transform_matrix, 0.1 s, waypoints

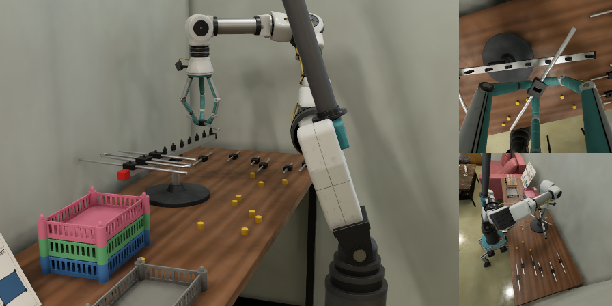R 475 -351 222, 0 -1 -100, -82 -57 1, 28, tips 0 -13 198, 20 12 199, -21 12 199. Base. Camera 140 1525 597, 13 -96 -24, -99 -13 0
matrix: 0.569 -0.822 -0.004 0.475 -0.822 -0.569 -0.010 -0.351 0.006 0.009 -1.000 0.222; gripper: 0.028; thumb: 0.000 -0.013 0.198; index: 0.020 0.012 0.199; middle: -0.021 0.012 0.199
base: 0.000 0.000 0.000

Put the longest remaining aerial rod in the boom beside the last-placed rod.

matrix: 0.851 -0.525 0.000 0.522 -0.525 -0.851 -0.001 -0.265 0.001 0.001 -1.000 0.221; gripper: 0.013; thumb: 0.000 0.005 0.192; index: -0.007 -0.003 0.188; middle: 0.007 -0.003 0.188
